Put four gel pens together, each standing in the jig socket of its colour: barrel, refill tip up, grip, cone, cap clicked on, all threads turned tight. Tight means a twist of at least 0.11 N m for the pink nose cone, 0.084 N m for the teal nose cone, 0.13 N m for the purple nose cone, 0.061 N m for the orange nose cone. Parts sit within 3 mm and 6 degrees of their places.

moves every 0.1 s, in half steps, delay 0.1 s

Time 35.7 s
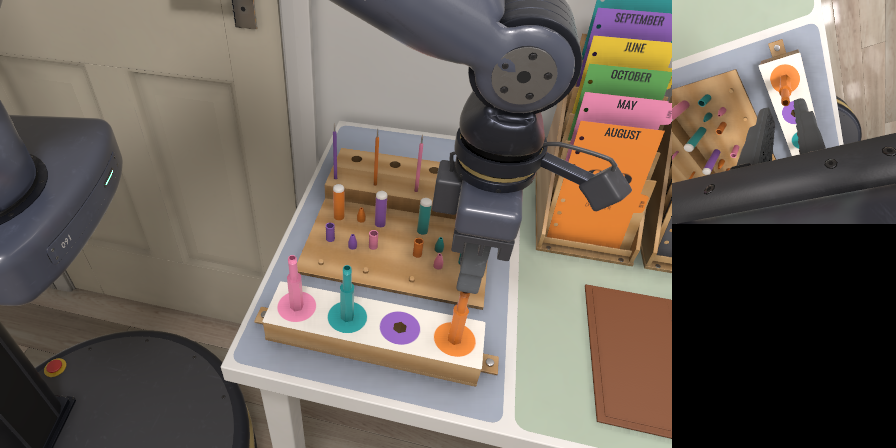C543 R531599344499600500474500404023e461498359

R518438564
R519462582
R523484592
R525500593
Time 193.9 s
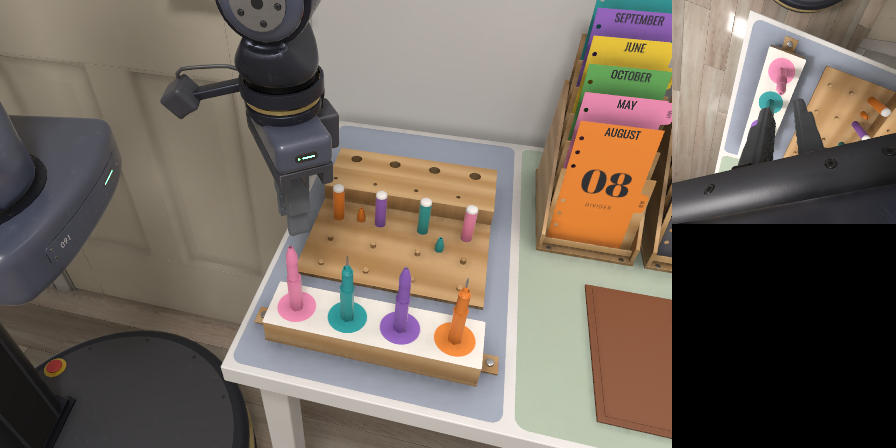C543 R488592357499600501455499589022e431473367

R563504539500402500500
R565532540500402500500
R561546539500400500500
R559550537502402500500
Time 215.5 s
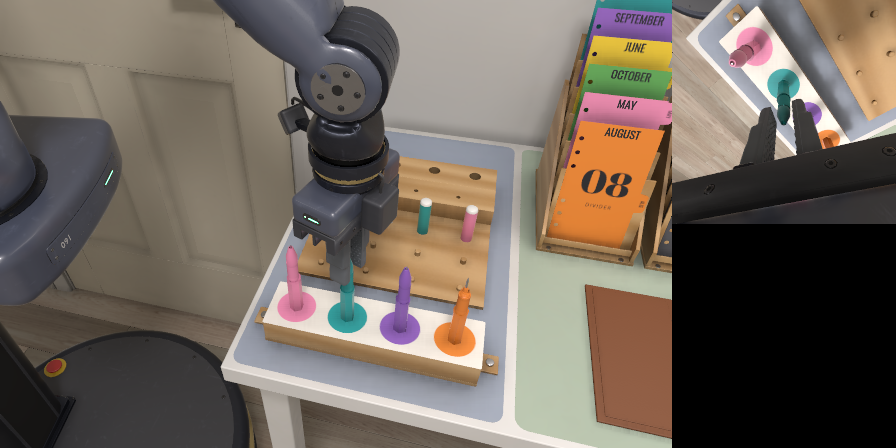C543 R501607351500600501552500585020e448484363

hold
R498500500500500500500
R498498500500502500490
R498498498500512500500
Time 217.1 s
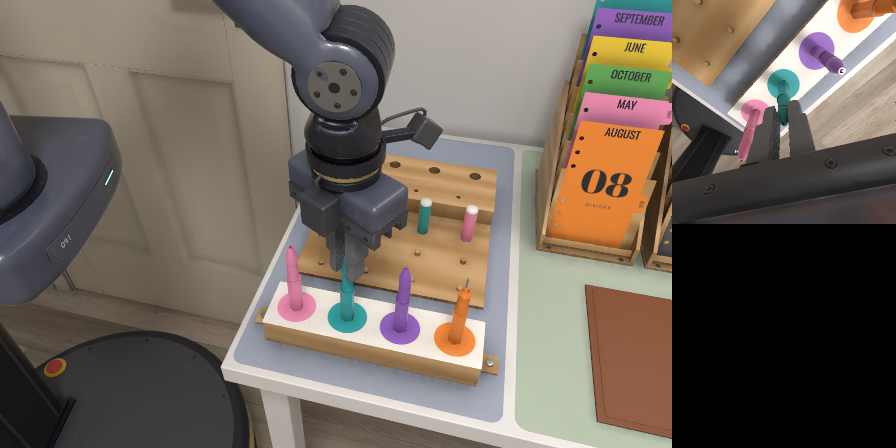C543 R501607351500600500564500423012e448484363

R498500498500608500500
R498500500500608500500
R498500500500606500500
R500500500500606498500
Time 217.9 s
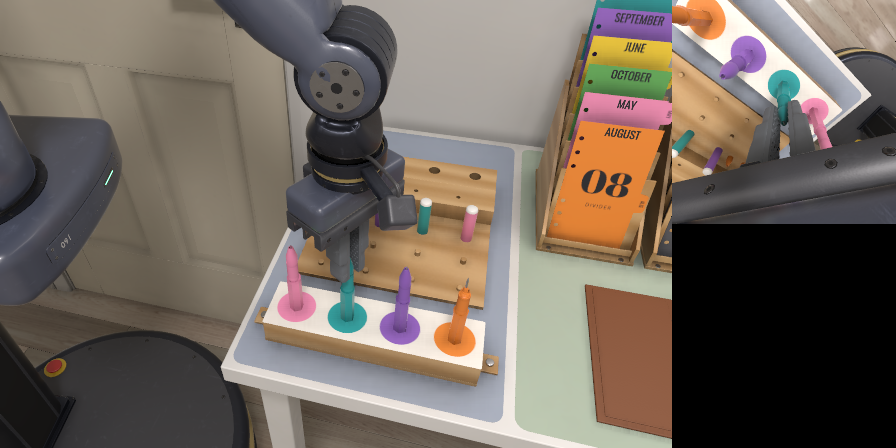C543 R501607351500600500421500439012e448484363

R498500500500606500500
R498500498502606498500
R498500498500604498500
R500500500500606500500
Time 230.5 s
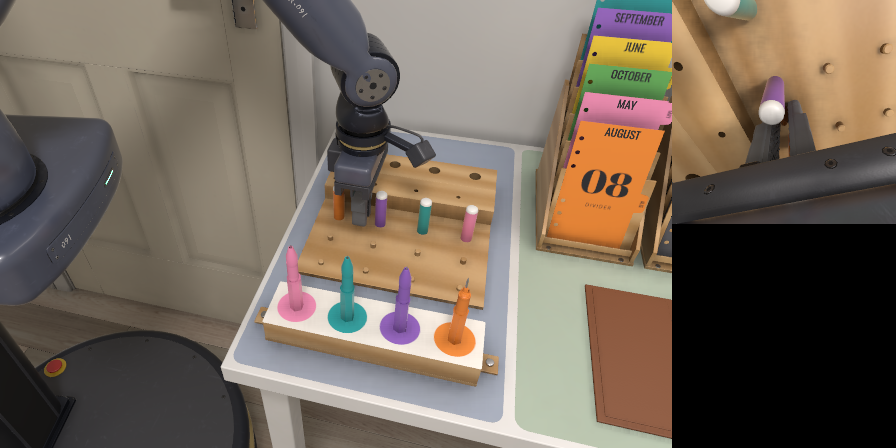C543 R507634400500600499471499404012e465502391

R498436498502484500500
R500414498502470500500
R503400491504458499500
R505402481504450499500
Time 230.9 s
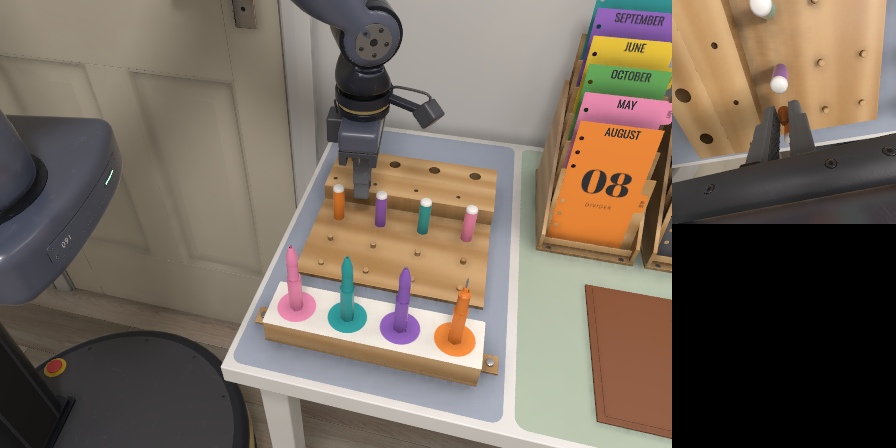C543 R507619400500600501486501401012e458493389

R514408459504446497500
R523424442504446497500
R528444425504446497500
R533462416504446497500
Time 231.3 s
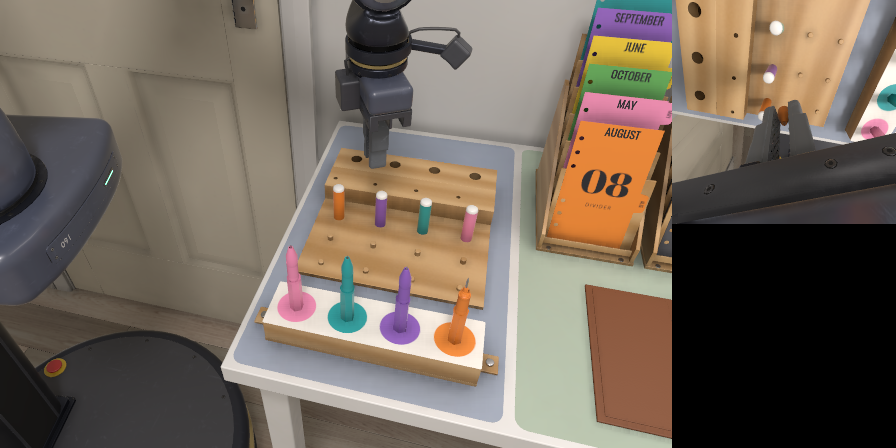C543 R511600390501600505526504404012e449484382

R536472407504446497500
R536482407501446496500
R537484403501444496500
R536484407503446495500
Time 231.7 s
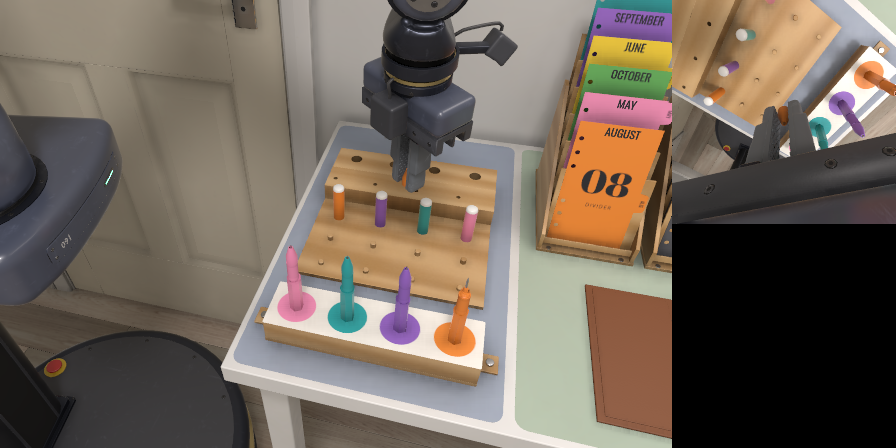C543 R519595370501600508563505423012e451485372

R534486411503446493500
R533492414503446493500
R530502422503446493500
R524510437503448493500
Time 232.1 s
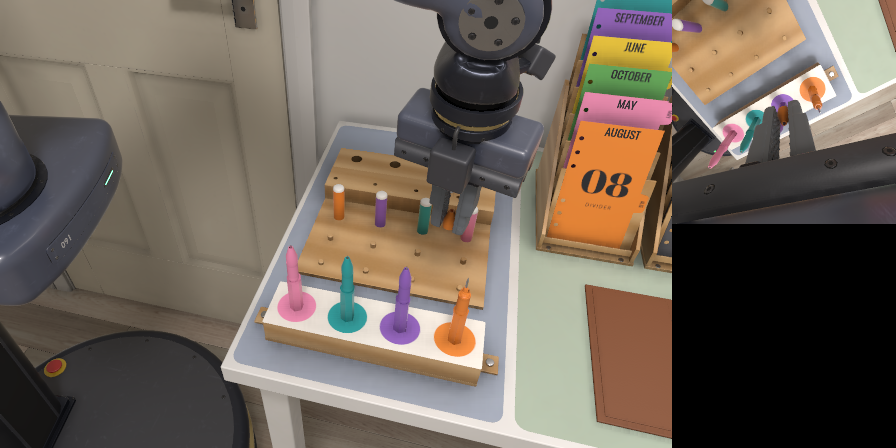C543 R528593351501599511589504454012e455490362

R515520457501454494500
R508528476501464494500
R502526489501480496500
R499518496500492498500
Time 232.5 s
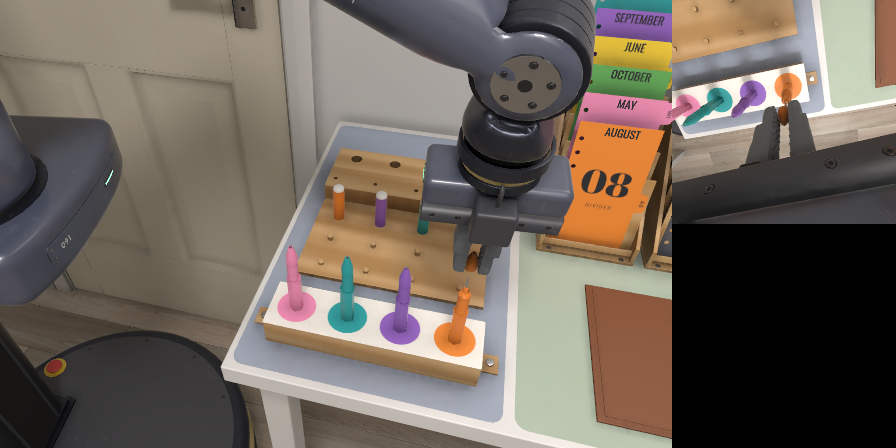C543 R531598343501599514599501484012e460497356

hold
hold
R498498500
hold
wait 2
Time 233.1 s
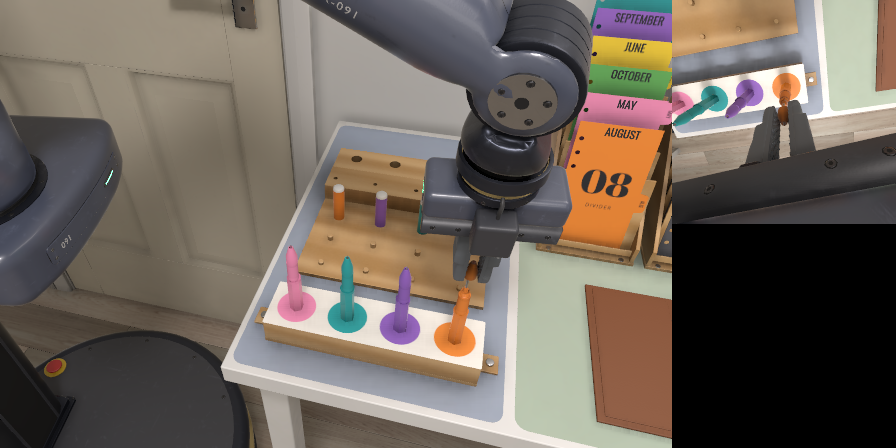C543 R531600343502599513599500485012e461498355

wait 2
R496506501
R496514501
R498520500
R498518500
R497514496
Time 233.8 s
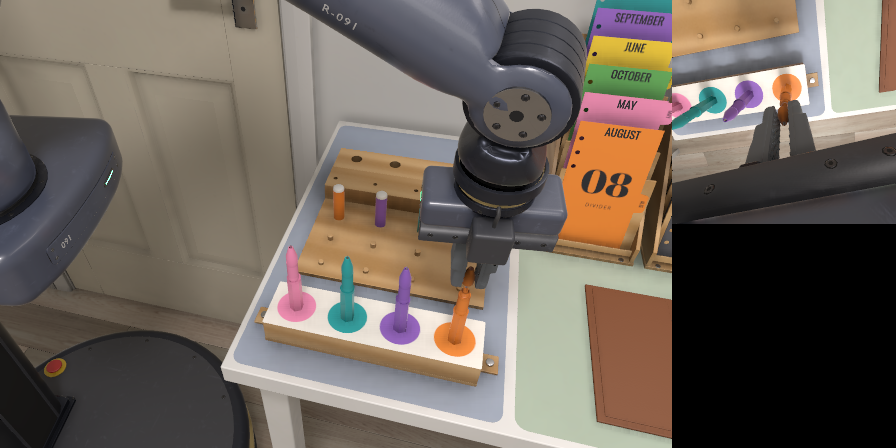C543 R531603343502599513599500485012e461499355

R497512492
R497508494500494498500
R498504498500486498500
R498502500499466496500
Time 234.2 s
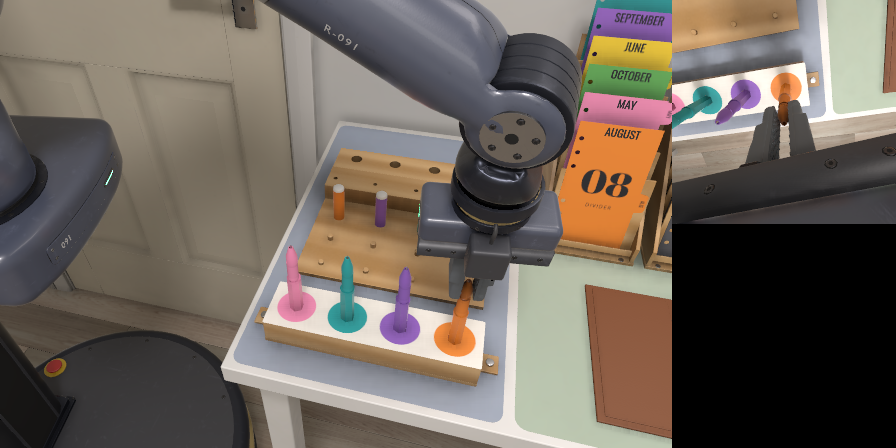C543 R531606342502599513599500487012e462500354

R498500502499444492500
R499500504498430490500
R499502508498424490500
R499502508498422490500
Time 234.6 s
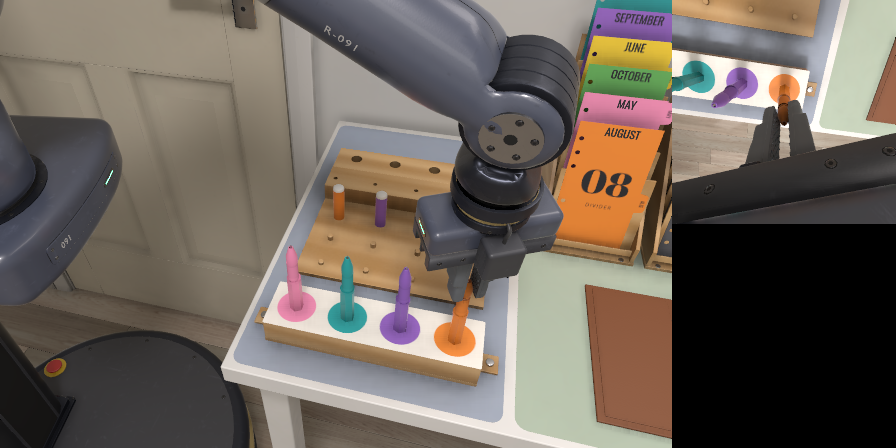C543 R531606342502599513597495524012e462500355

R499502506498422490500
R498500502497432492500
R498500500493444495500
R497502496486458498500
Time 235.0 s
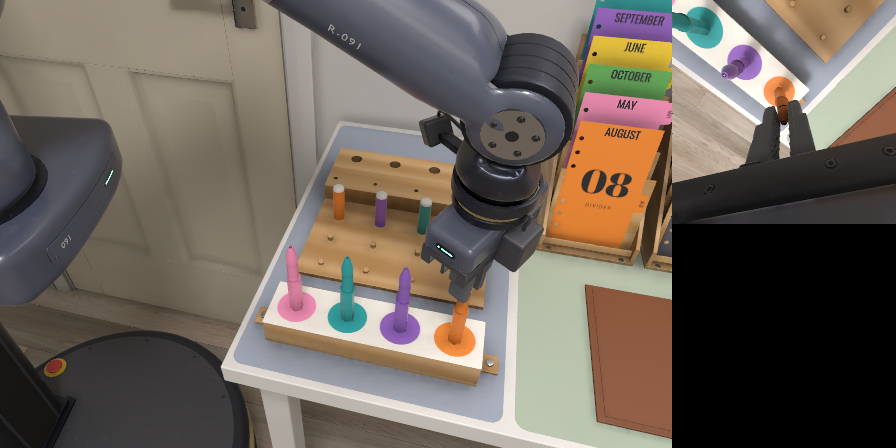C543 R531607344501599513569490572012e463501355

R497502494480472501500
R498502498486486500500
R498500498494496501500
R498500498
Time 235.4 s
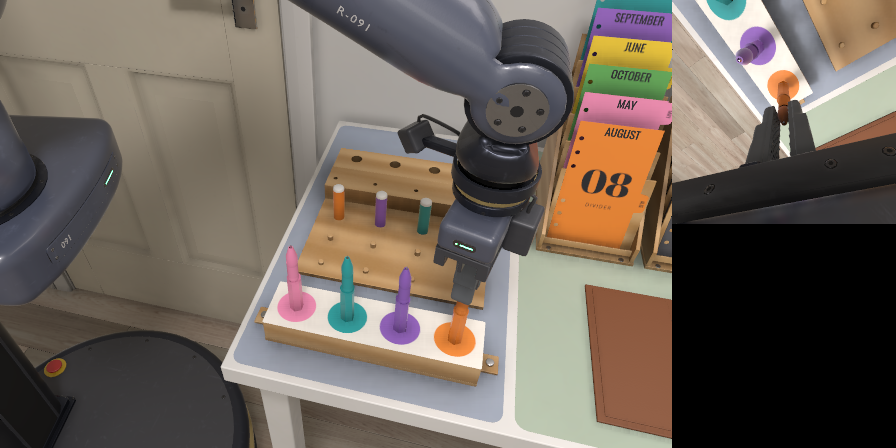C543 R531607343499600502550499587012e463500358

hold
R498500500500502498497
R498500500500514500500
R498500500500530500500
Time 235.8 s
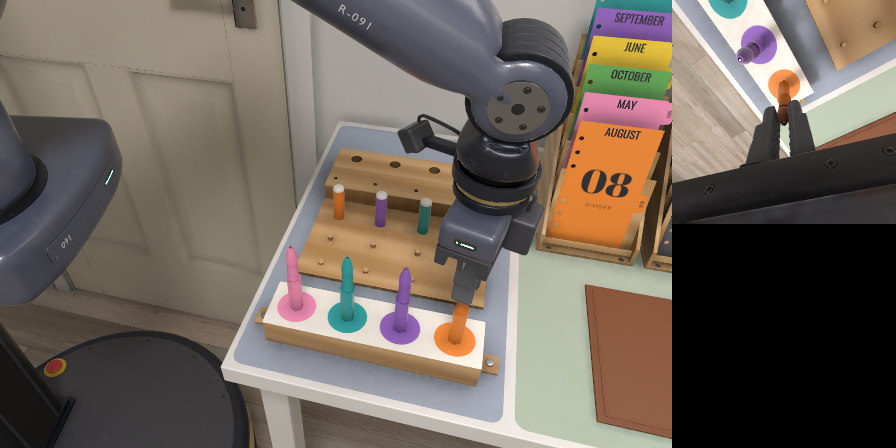C543 R531607343499600501550500587012e463500359

R498500498500560500500
R498500498500590500500
R498500500500604500500
R498500500498608500500
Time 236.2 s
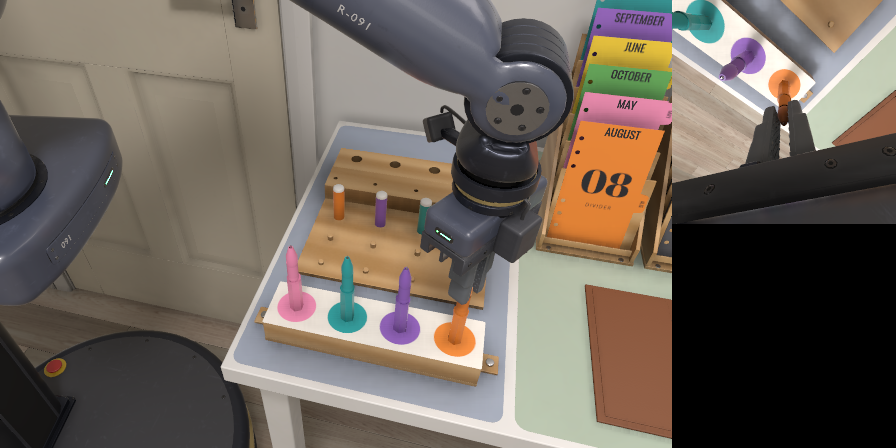C543 R531607343499600501581500558012e463500358

R498500498498606500500
R498500498500606500500
R498500500500606500500
R498500500500606500500
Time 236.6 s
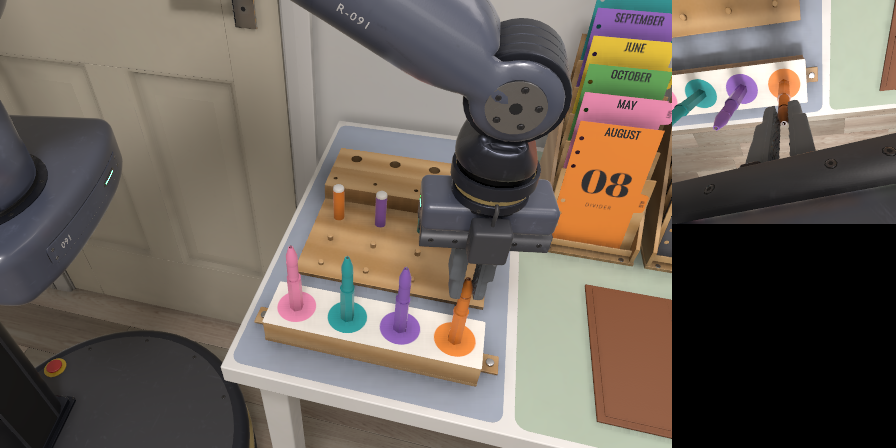C543 R531607343500600501598500481012e463500359

R498500500500606500500
R498500498500604500500
R498500498500606500500
R498500500500606500500
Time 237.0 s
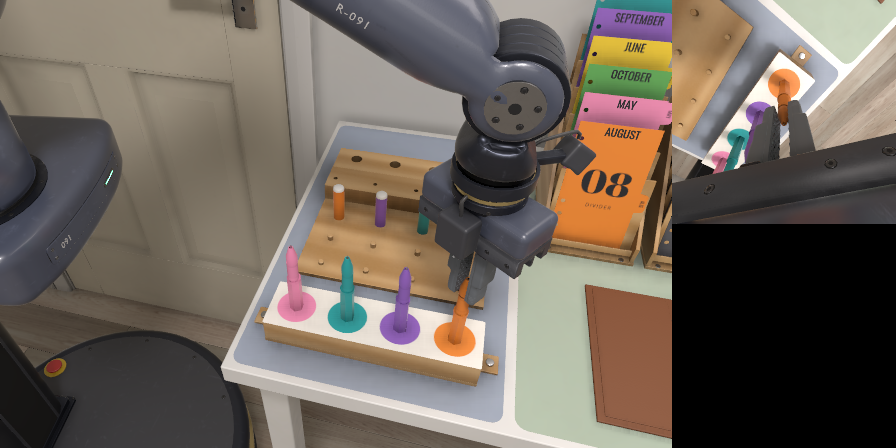C543 R531607343500600501555501416012e463500359

R498500500500606502500
R498500500500606502500
R498500498498606500500
R498500500498606500500
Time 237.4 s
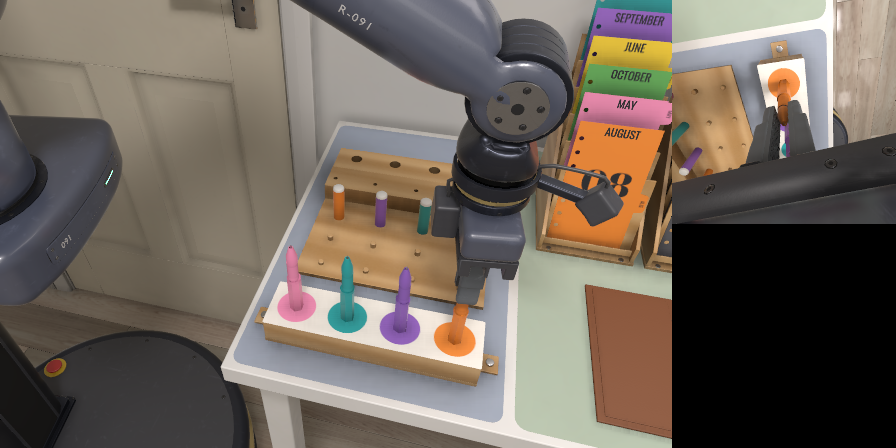C543 R531607343499600501478501402012e463500359

R498500500500608500500
R498500500500606500500
R498500498500606500500
R498500498498606500500
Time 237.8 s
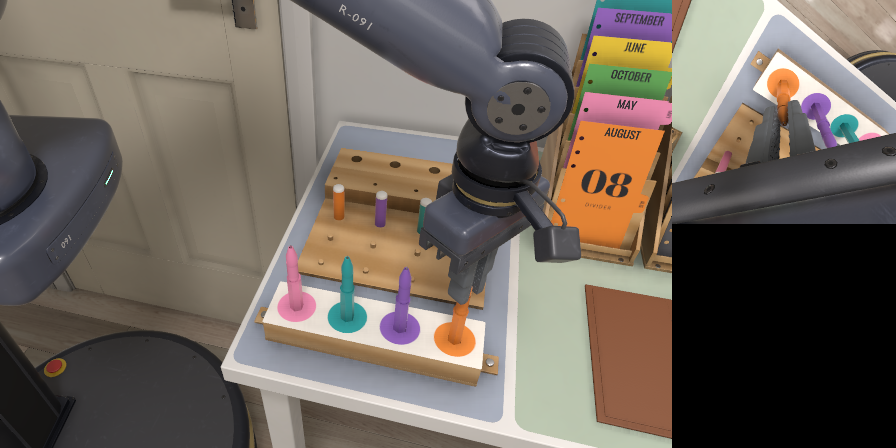C543 R531607343499600501415499448012e464500359

R498500498498606500500
R498500500500606500500
R498500500500606500500
R498500500498608500500
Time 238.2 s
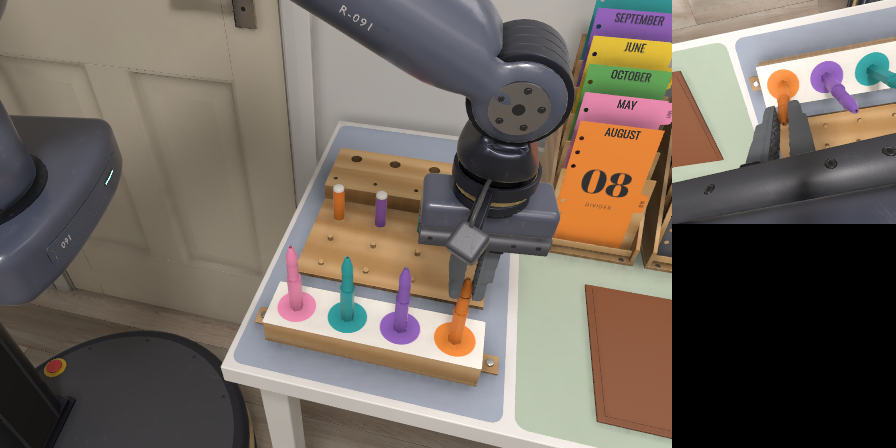C543 R531607343499600501403499525012e464500359

R498500500498608500500
R498498500500606500500
R498498498500606500500
R498500498500598500500
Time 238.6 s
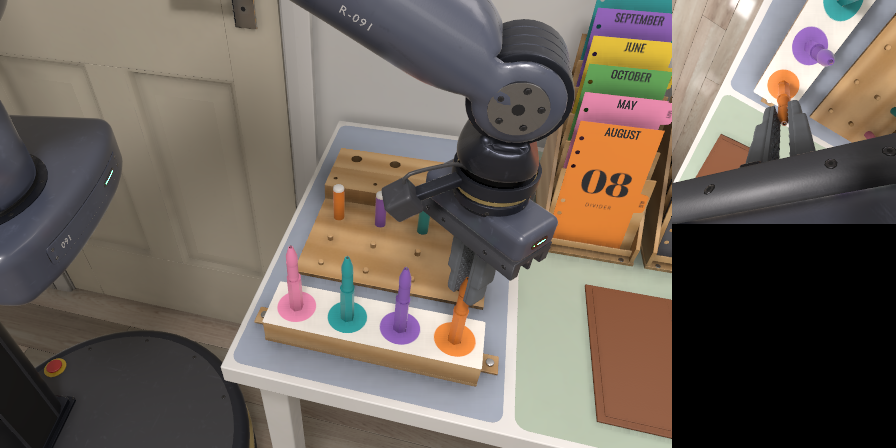C543 R531607343499600501451498587012e464500359

R498498500498562500500
R498498500498524500500
hold
hold
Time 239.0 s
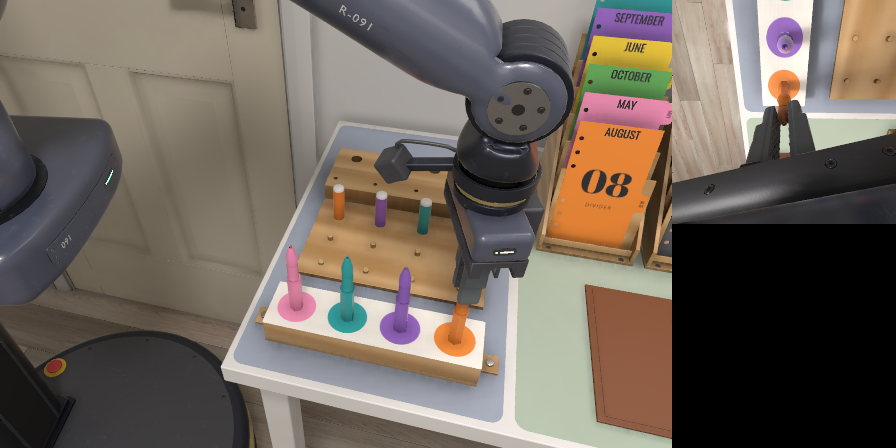C543 R531607343499600501497499600012e464500359

R498498498500486500508
R498498498500468500500
R498500500502438500500
R498500500502410498500
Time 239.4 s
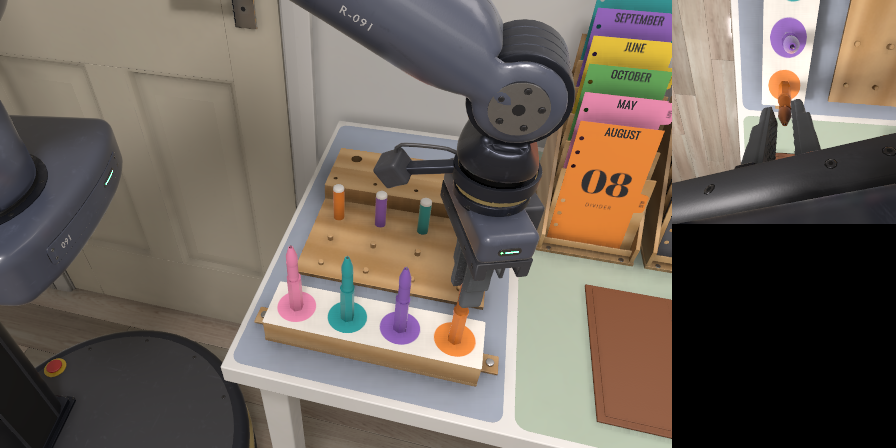C543 R531607343499600501485499599020e464500359

R498498500500398498500
R498496500500396500500
R498498500500392500500
R498500498502394500500
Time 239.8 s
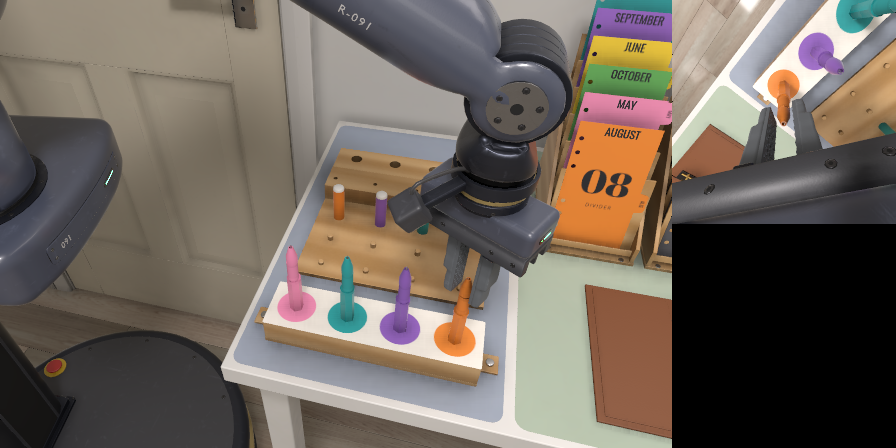C543 R531607343499600501423499563020e463500359

R498498500502396500500
R498498500500396500500
R498498500500394498500
R498498498500394500500
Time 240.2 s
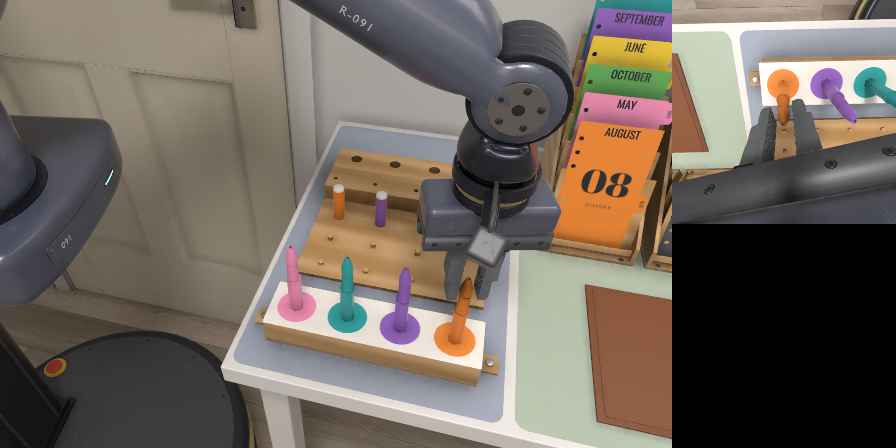C543 R531607343499600500401499489020e464500359

R498498498500394500500
R498498500502394500500
R498498500502392500500
R498498500500394500500
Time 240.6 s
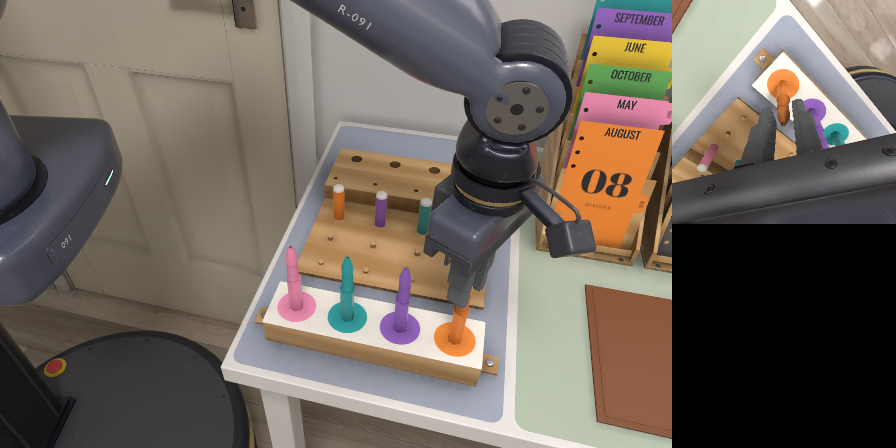C543 R531607343499600500439500421020e463500359

R498498500500396500500
R498498500500392500500
R498498498502394500500
R498498500502394500500
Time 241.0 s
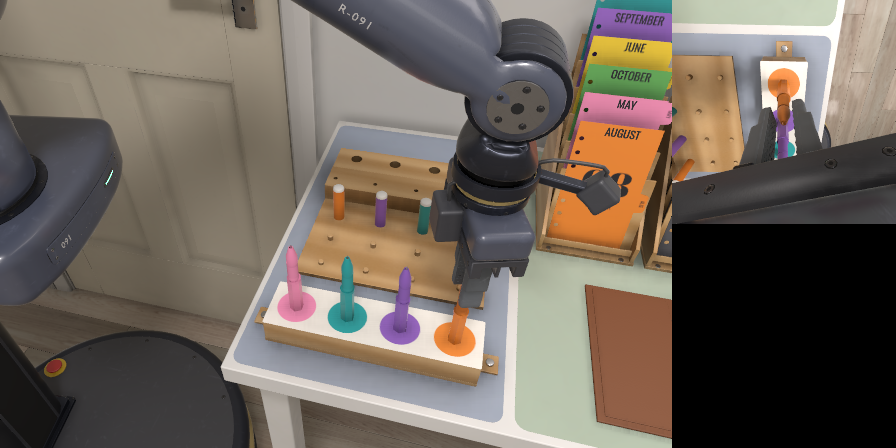C543 R531607343499600500515500401020e463500359

R498498500500396498500
R498500500500394498500
R498498500500396500500
R498498498500394500500
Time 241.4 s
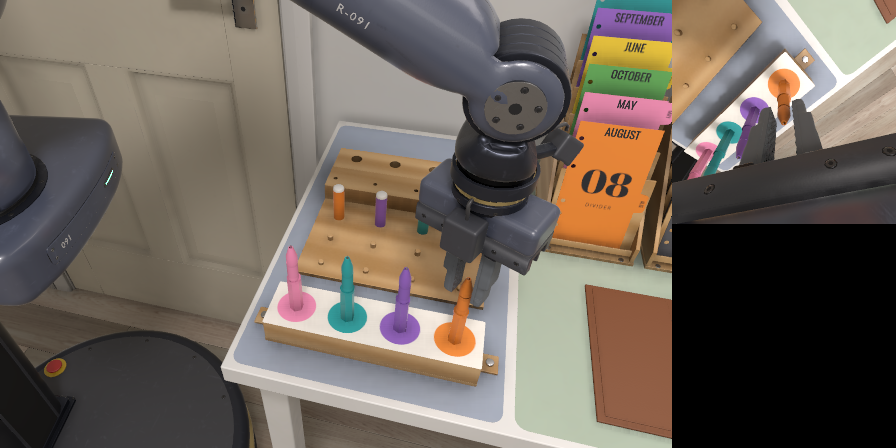C543 R531607343500600501581500442020e463500359

R498498500502394500500
R498498500502392500500
R498498498500394500500
R498498498500394498500
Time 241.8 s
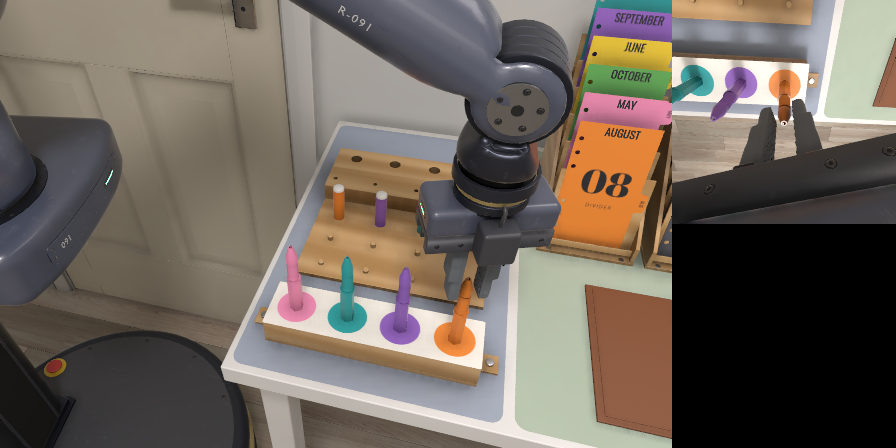C543 R531607343499600501598501518020e463500358

R498498500502394498500
R498498500500400500500
R498498500500440500500
R498500500500480500500
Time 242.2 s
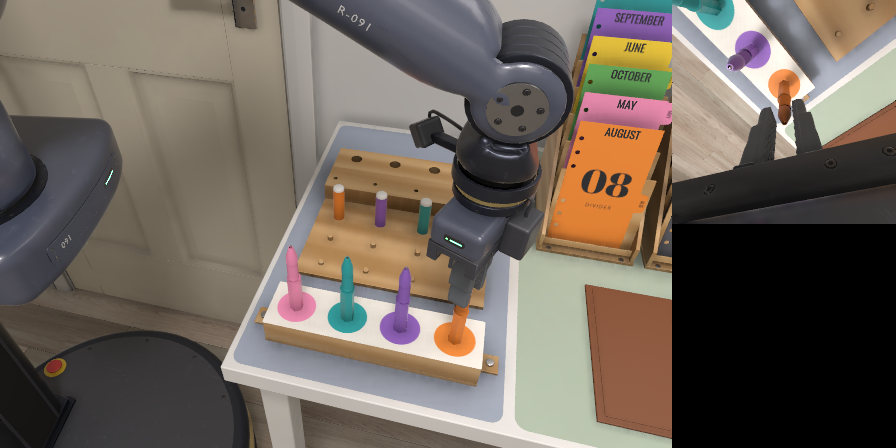C543 R531607343499600501557500582020e463500359

hold
hold
R498498500500512498490
R498498500500530498500
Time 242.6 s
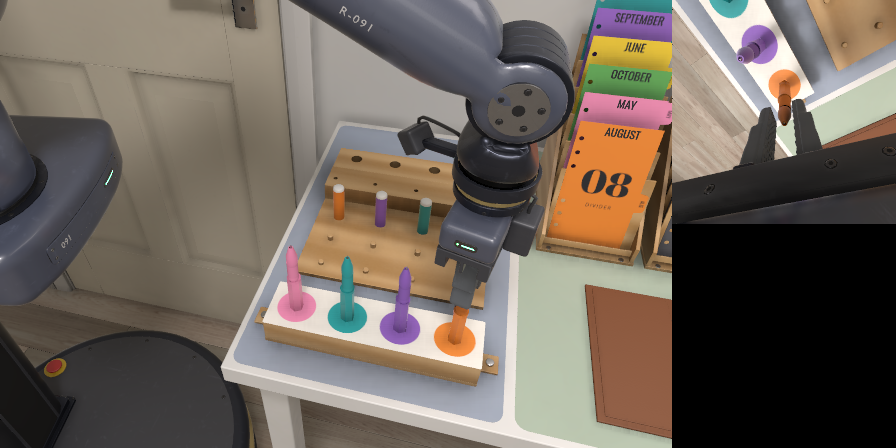C543 R531607343499600501549500587020e464500359

R498498500500562500500
R498498500500592500500
R498498498500604500500
R498498498500606500497
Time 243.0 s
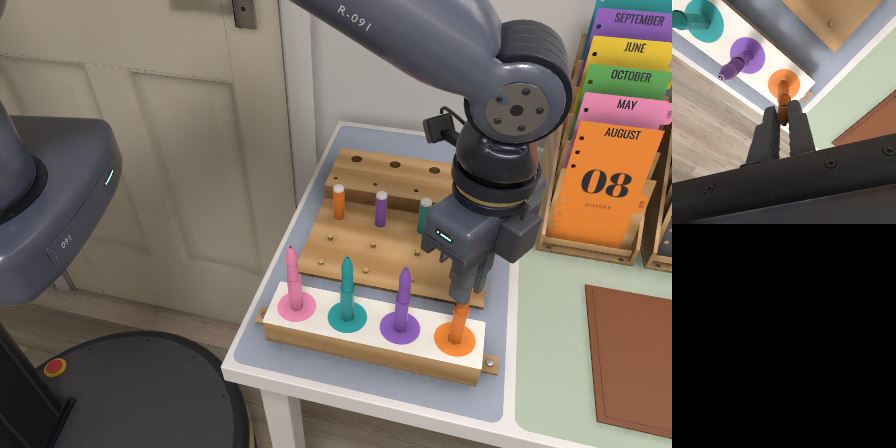C543 R531607343500600501581500558012e463500359

R498498500500606500500
R498498500500608500500
R498498500500606500500
R498498498500604500500
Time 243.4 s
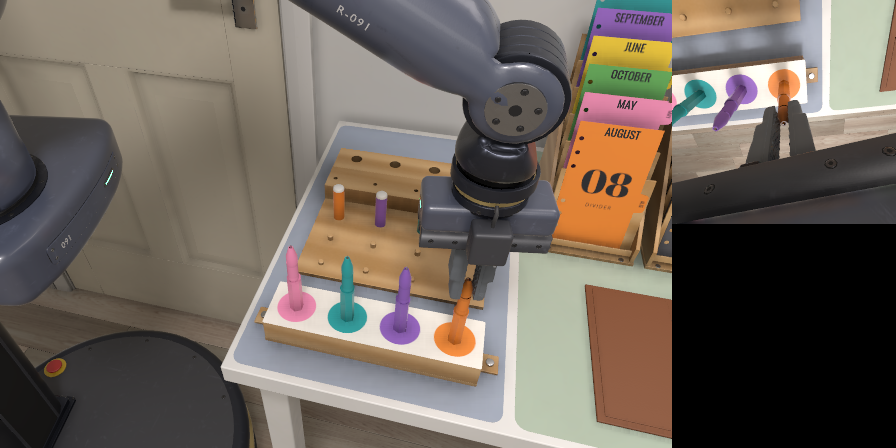C543 R531607343500600501598500481012e463500359

R498498498500604500500
R498498498500606500500
R498498500500606500500
R498498500500604502500
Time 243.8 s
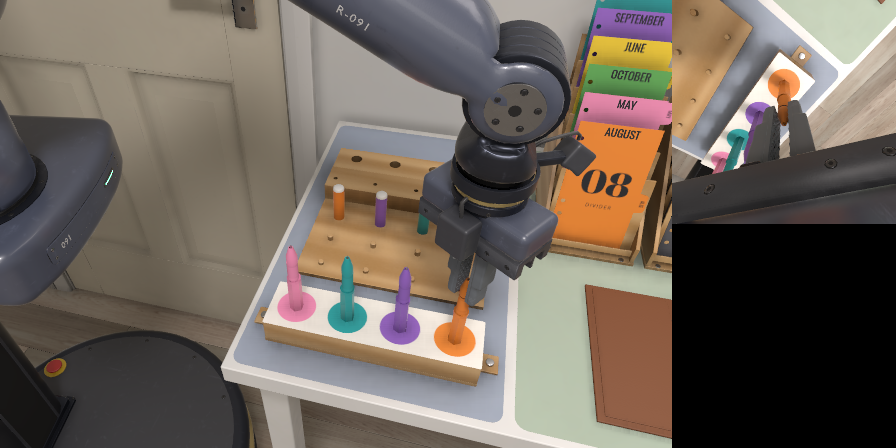C543 R531607343500600501563501422012e463500359

R498498500498606502500
R498498500498606500500
R498498498500608500500
R498498498500606500500
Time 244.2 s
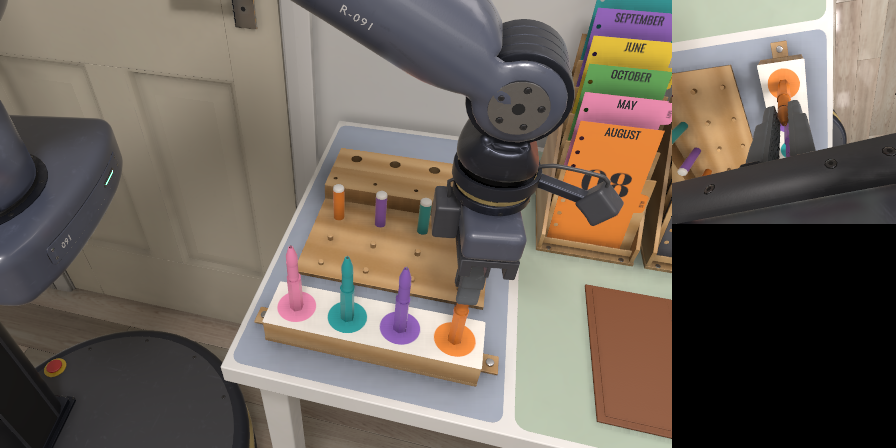C543 R531607343499600500479500402012e463500359

R498500498498606500500
R498500500498606500500
R498500500500606500500
R498498500500606500500
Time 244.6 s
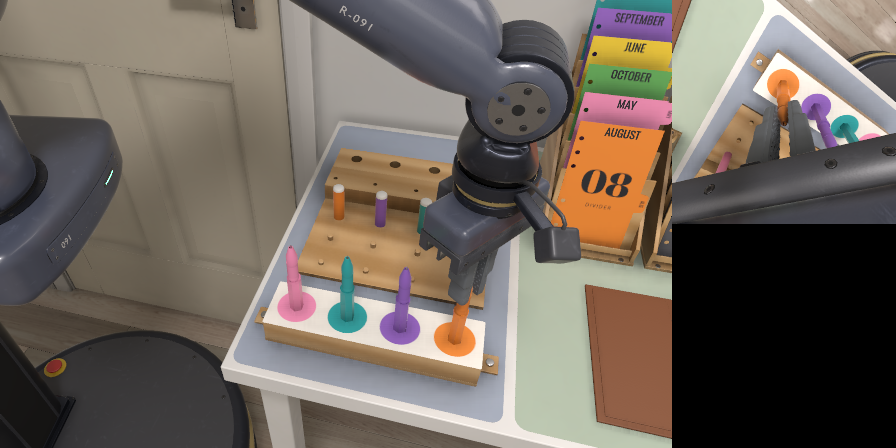C543 R531607343499600500415499448012e464501359

R498498500498606500500
R498498500498606500500
R498498498500608500500
R498498498500606500500
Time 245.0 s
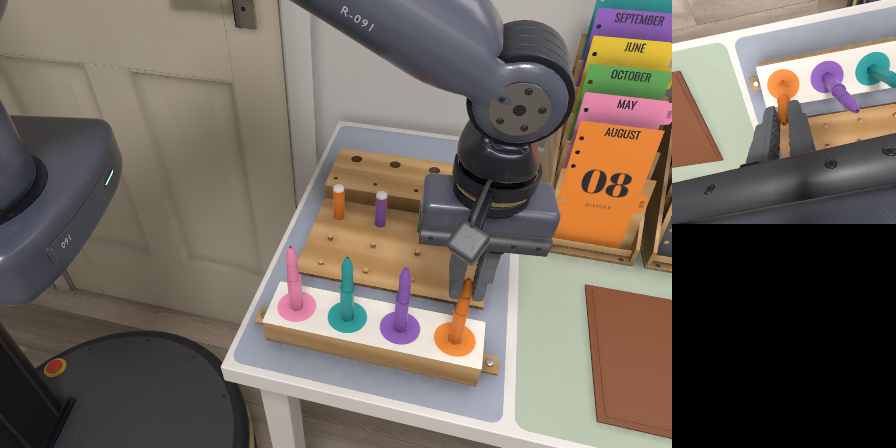C543 R531607343499600501403499525012e464501359

R498498500498606500500
R498498500498606500500
R498498500500608500500
R498498498500598500500
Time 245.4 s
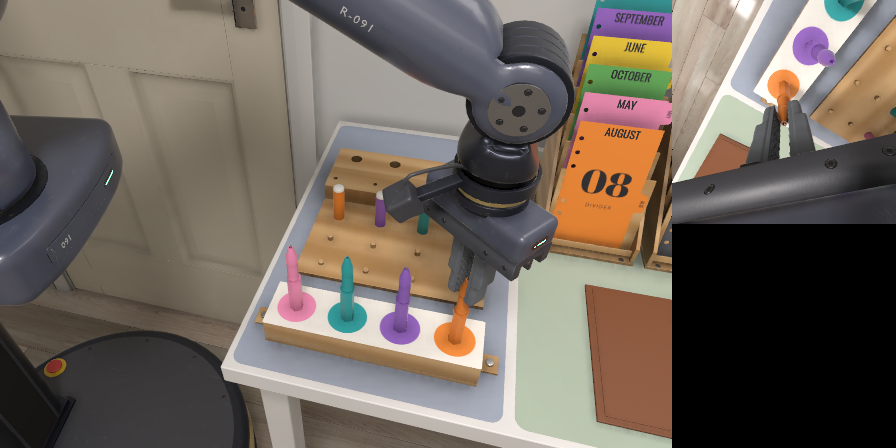C543 R531607343499600501451499587012e464501359

R498498498498560500500
hold
R498498500500504500500
hold
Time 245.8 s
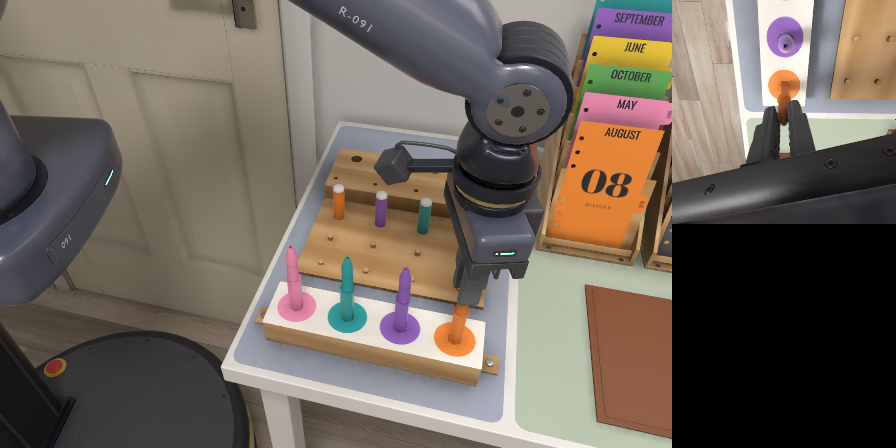C543 R531607343499600501496499600012e464500359

hold
R498498500500486500508
R498498500500468500500
R498500500500438500500
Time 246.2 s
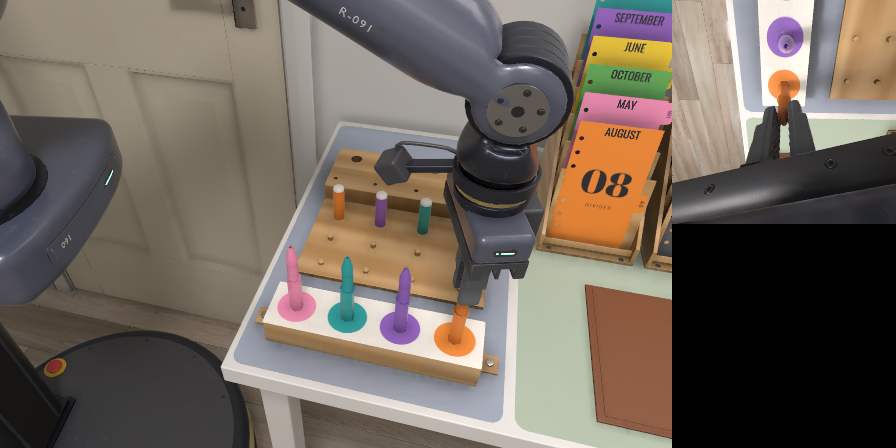C543 R531607343499600501495499600012e464500359

R498500500502410500500
R498498500502396500500
R498498498500394498500
R498498498500396498500
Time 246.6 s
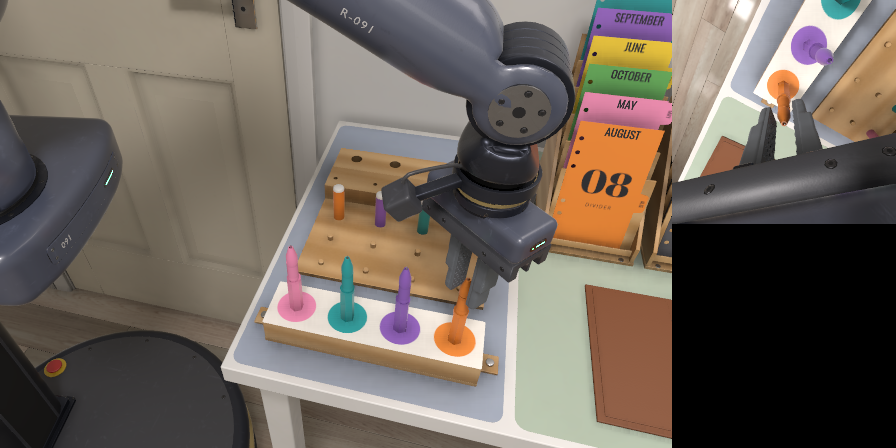C543 R531607343499600501437498577020e464501359

R498498500502394500500
R498498500502394500500
R498498498500396500500
R498498498500394500500
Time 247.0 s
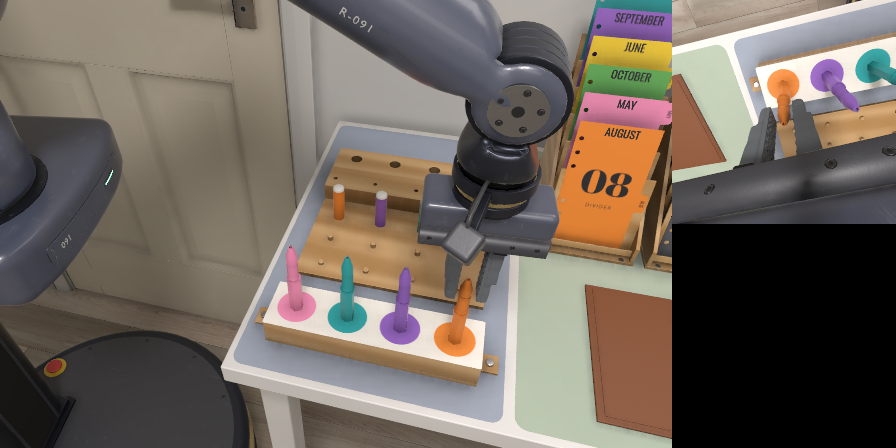C543 R531607343499600501400499508020e464500359

R498498500500396500500
R498498500500394500500
R498498500502396500500
R498498500502394500500
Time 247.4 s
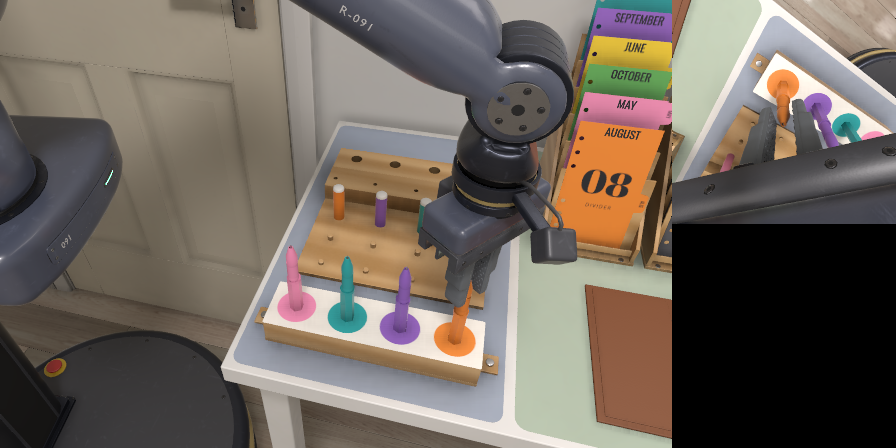C543 R531607343499600500425499434020e464500359

R498498500500394498500
R498498500500394498500
R498498500500394500500
R498500498500394500500
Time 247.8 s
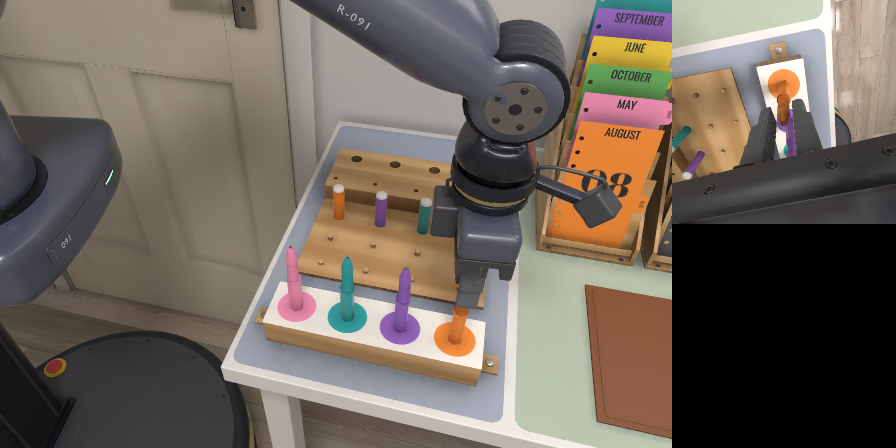C543 R531607343500600500485500401020e463500359

R498500500500394500500
R498498500500396500500
R498498500502394500500
R498498498502394500500
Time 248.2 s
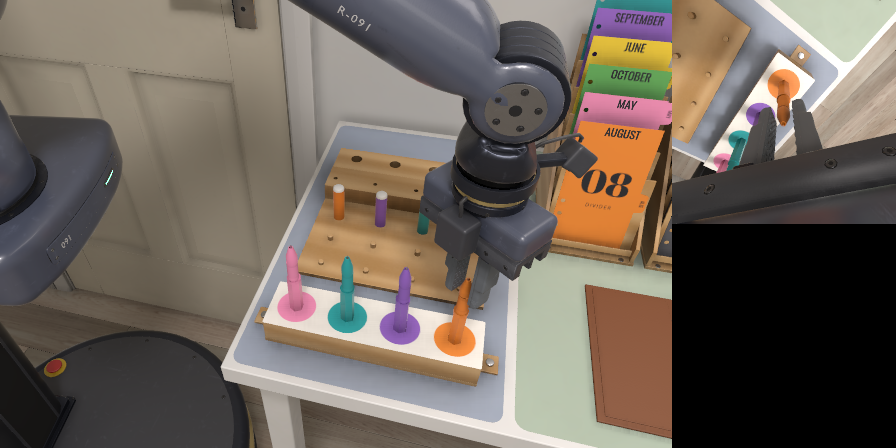C543 R531607343500600500568500427020e463500359

R498498498500396500500
R498498500500396500500
R498498500500392500500
R498498500500394498500
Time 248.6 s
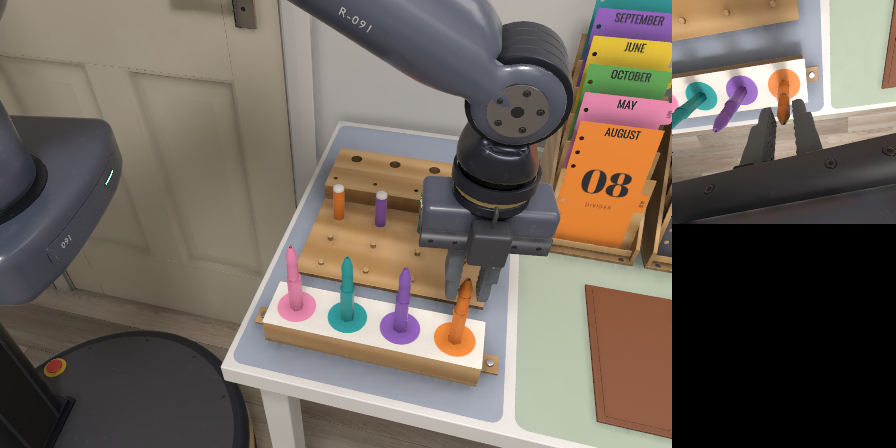C543 R531607343499600501600501498020e464501358

R498498500502396498500
R498498500502396500500
R498498498500402500500
R498498498500440498500
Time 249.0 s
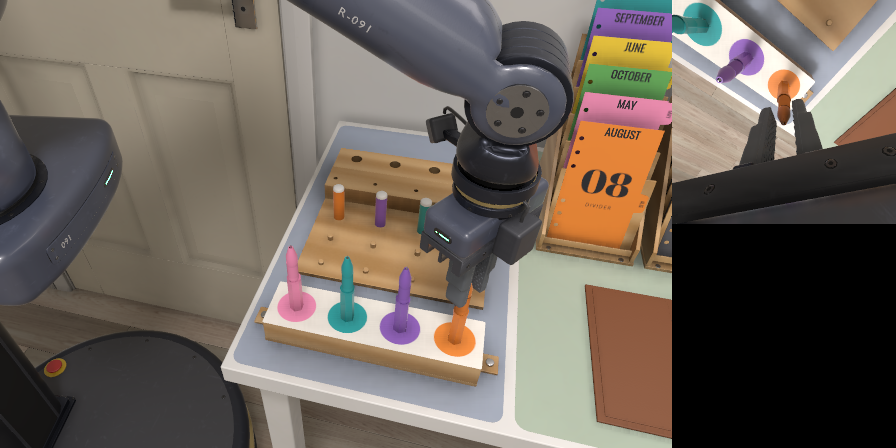C543 R531607343499600501571500571020e464501358

R498498500
R498498500500496500500
hold
hold
